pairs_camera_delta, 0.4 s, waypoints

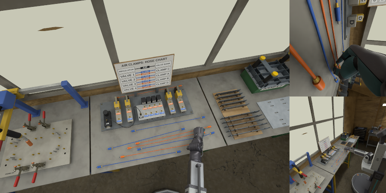R 458 291 1142, 74 19 64, -18 -87 47, 0, tips 14 37 121, 16 60 122, 7 32 73, -8 29 66, -17 31 57. Base. Camera 1165, -2 -47 -88

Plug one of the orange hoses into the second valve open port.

position x=-6 y=-18 z=-33 rotation rx=+0.6 ry=-1.6 rz=+2.0 thumb thumb_x=+1 thumb_y=+8 thumb_z=-2 index index_x=+1 index_y=-9 index_z=-2 middle middle_x=+0 middle_y=+1 middle_z=-3 ring ring_x=+0 ring_y=+0 ring_z=-3 little little_x=+0 little_y=+0 little_z=+0 | base forward=+0 left=+0 turn_left=+0.0
